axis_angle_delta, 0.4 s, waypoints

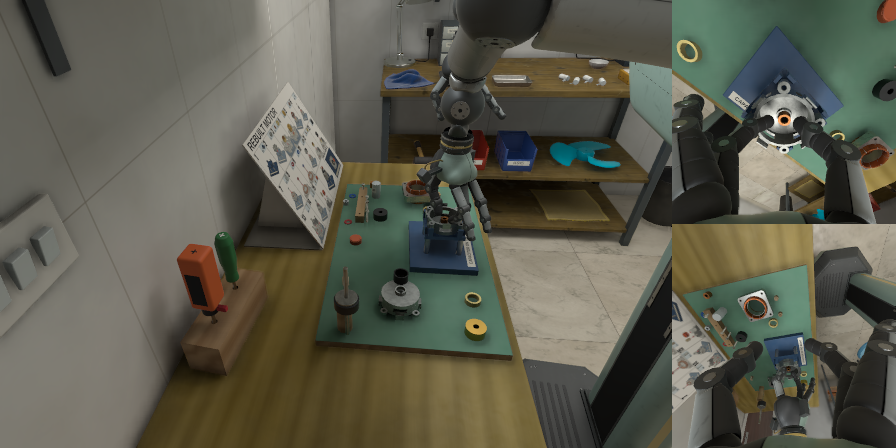R 420 -234 1080, 1 18 -98, -100 5 0, 48, tips 0 -34 145, 23 100 132, 0 32 146, -23 100 132. L 432 2 954, 2 3 -100, 71 -71 0, 21, tips 0 20 145, 23 -91 138, 0 -19 146, -23 -91 137. Base. Camera 489 771 1459, 19 -79 -58, -98 -20 -4

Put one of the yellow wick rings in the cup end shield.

right position: 0.0 0.0 0.0; gripper: 4.8; thumb: 0.0 0.0 0.0; index: 0.0 0.4 -0.4; middle: 0.0 0.1 0.0; ring: 0.0 0.4 -0.4
left position: 0.0 0.0 2.5; rotation: 0.56 0.83 -0.06 0.1; gripper: 2.1; thumb: 0.0 0.0 0.0; index: 0.0 -1.0 -0.7; middle: 0.0 0.1 0.1; ring: 0.0 -0.8 -0.6
base: 0.0 0.0 0.0
